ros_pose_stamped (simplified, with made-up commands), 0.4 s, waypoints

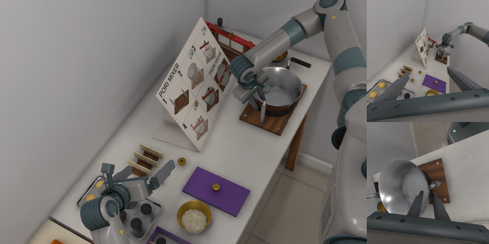R 366 -531 73, -23 -28 -93, 57 74 -36, 30. L 610 -14 334, -14 -84 -52, -92 -9 39, 128. Base. Camera 287 627 1448, 19 -58 -79, -97 -24 -5
right_pose: {position: {x: 0.3656, y: -0.5312, z: 0.0732}, orientation: {x: -0.317, y: -0.930, z: 0.173, w: 0.065}}
right_gripper: {position: 0.0300}
left_pose: {position: {x: 0.6103, y: -0.0137, z: 0.3337}, orientation: {x: 0.703, y: -0.515, z: 0.218, w: 0.438}}
left_gripper: {position: 0.1280}
base: {forward: 0.0000, left: 0.0000, turn_left: 0.000}

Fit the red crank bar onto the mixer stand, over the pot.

right_pose: {position: {x: 0.3756, y: -0.5226, z: 0.1096}, orientation: {x: -0.317, y: -0.930, z: 0.174, w: 0.065}}
left_pose: {position: {x: 0.6103, y: -0.0137, z: 0.3335}, orientation: {x: 0.704, y: -0.515, z: 0.218, w: 0.438}}
base: {forward: 0.0002, left: 0.0001, turn_left: 0.000}
